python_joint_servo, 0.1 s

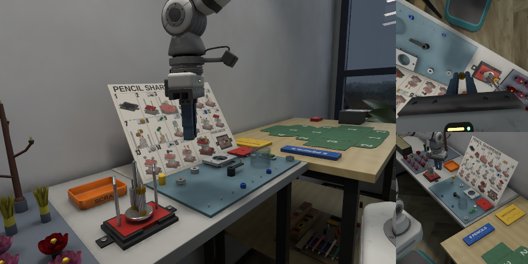R joints -10 8 116 0 56 -12, 479 77 152, 1 0 -100, -38 92 0, 15. Torso joints 390. Camera 184 458 245, 57 -80 -19, -82 -58 -5
arm.servo_j([-0.183, 0.147, 2.016, -0.003, 0.973, -0.210])
arm.gripper.move(0.015)
torso.move(0.390)

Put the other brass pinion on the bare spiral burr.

arm.servo_j([-0.284, 0.180, 1.905, -0.003, 1.048, 0.048])
arm.gripper.move(0.000)
